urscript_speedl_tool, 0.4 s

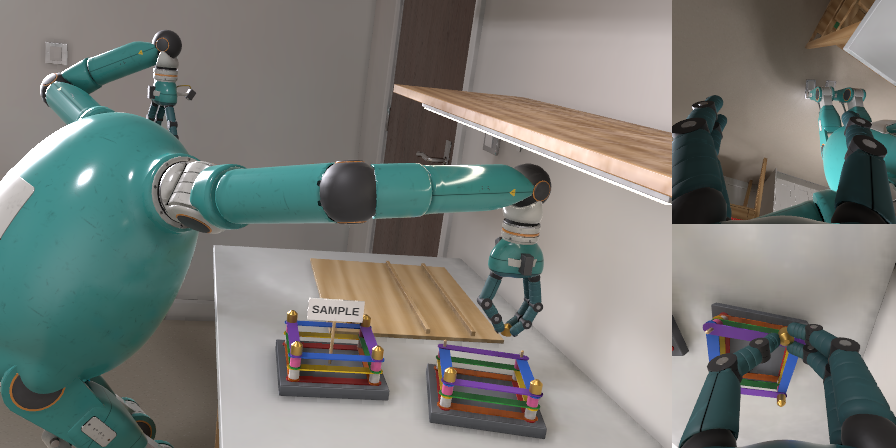R 332 430 1123, 3 100 1, 98 -3 17, 6, tips 0 -12 144, 12 12 146, -12 10 146. L -410 301 1837, 0 100 -1, 57 -1 -82, 126, tips 0 75 145, 12 -74 147, -12 -74 147. Base. Camera 537, 3 25 97, 99 -11 0

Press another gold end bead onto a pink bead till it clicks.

speedl(in_tool([-0.109, 0.043, 0.012, -0.03, 0.01, 0.00]), a=5) # right
rq_move(255) # right
set_thumb([0.000, 0.008, -0.005]) # right
set_index([0.000, -0.006, -0.003]) # right
set_middle([0.000, -0.005, -0.003]) # right
speedl(in_tool([0.000, 0.000, 0.000, 0.00, 0.00, 0.00]), a=5) # left
rq_move(0) # left
set_thumb([0.000, 0.000, 0.000]) # left
set_index([0.000, 0.000, 0.000]) # left
set_middle([0.000, 0.000, 0.000]) # left
set_base([0.000, 0.000, 0.000])
